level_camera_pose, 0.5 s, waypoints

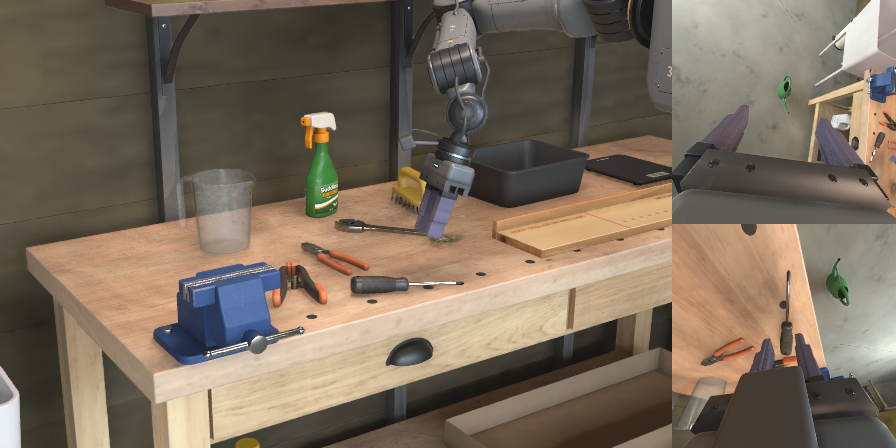R 160 545 1647, -30 94 -14, 36 -2 -93, 32. L 488 290 1031, -56 81 -18, -55 -20 81, 94. Base. Camera 653, 0 31 95, 100 0 0
R540636662470594486536498407032 L622572508444581482445480581094 B500500500

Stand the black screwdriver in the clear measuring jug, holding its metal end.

R552646660458591493519501402032
